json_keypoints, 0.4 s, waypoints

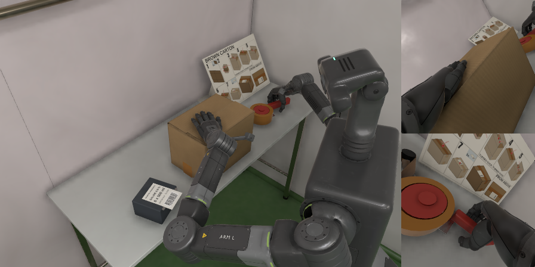R 374 -682 781, 5 -3 -100, 87 -48 6, 52, tips 15 13 124, 21 80 125, 4 80 125, -13 81 121, -27 82 110. L 481 -180 914, 29 -32 -90, -60 67 -43, 28, tips 51 -105 74, 27 -143 97, 4 -153 102, -18 -145 97, -39 -123 85. Base. Camera 79 648 1705, 36 -68 -64, -89 -46 -2
{"right": {"points": [368.4, -678.4, 900.6, 342.7, -664.2, 778.7, 405.7, -699.1, 782.8], "thumb": [15.2, 12.9, 123.9], "index": [21.0, 80.3, 125.4], "middle": [3.6, 79.7, 125.0], "ring": [-12.6, 81.0, 121.5], "little": [-27.1, 82.2, 109.5]}, "left": {"points": [446.6, -141.1, 1022.0, 466.6, -164.0, 903.5, 495.3, -196.2, 924.2], "thumb": [50.8, -105.3, 74.4], "index": [26.7, -143.2, 96.9], "middle": [4.3, -153.2, 101.8], "ring": [-17.7, -144.8, 97.4], "little": [-39.5, -123.0, 85.2]}, "base": [0.0, 0.0, 0.000]}

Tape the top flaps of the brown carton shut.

{"right": {"points": [373.0, -683.3, 889.9, 341.7, -666.6, 769.7, 404.9, -701.3, 770.1], "thumb": [15.2, 13.0, 123.9], "index": [20.9, 79.9, 125.5], "middle": [3.6, 79.9, 125.1], "ring": [-12.6, 80.3, 121.5], "little": [-27.0, 81.9, 109.5]}, "left": {"points": [448.2, -143.0, 1009.5, 468.3, -166.1, 892.3, 488.7, -189.0, 905.1], "thumb": [54.0, -103.4, 75.6], "index": [26.9, -138.2, 102.9], "middle": [5.1, -142.1, 113.1], "ring": [-17.6, -139.9, 102.5], "little": [-39.4, -123.0, 85.3]}, "base": [-0.1, 0.2, 0.000]}
